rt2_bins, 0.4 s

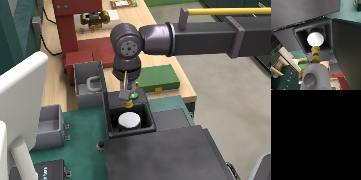R 587 -517 144, 1 -1 -100, 71 -71 1, 40. Camera 1104 -129 696, -65 -45 -61, -56 83 -3

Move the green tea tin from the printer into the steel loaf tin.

0 128 129 126 130 129 128 0
